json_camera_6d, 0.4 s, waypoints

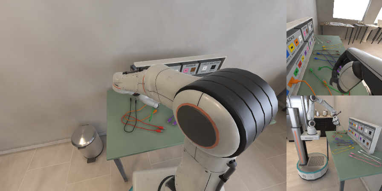R 70 21 755, 10 31 95, 98 14 -15, 0, tips 25 60 154, 27 74 155, 9 64 89, -14 61 80, -31 60 72. Base. Camera 731, 0 -72 -70
{"arm": {"position": [0.070, 0.021, 0.755], "rotation": [0.182, -0.939, 0.290, 0.978, 0.143, -0.149], "gripper": 0.000, "thumb": [0.025, 0.060, 0.154], "index": [0.027, 0.074, 0.155], "middle": [0.009, 0.064, 0.089], "ring": [-0.014, 0.061, 0.080], "little": [-0.031, 0.060, 0.072]}, "base": [0.000, 0.000, 0.000]}

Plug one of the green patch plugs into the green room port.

{"arm": {"position": [0.109, 0.015, 0.754], "rotation": [0.351, -0.903, 0.250, 0.916, 0.275, -0.293], "gripper": 0.001, "thumb": [0.031, 0.092, 0.132], "index": [0.034, 0.044, 0.133], "middle": [0.009, 0.064, 0.089], "ring": [-0.014, 0.061, 0.079], "little": [-0.030, 0.059, 0.072]}, "base": [0.000, 0.000, 0.000]}
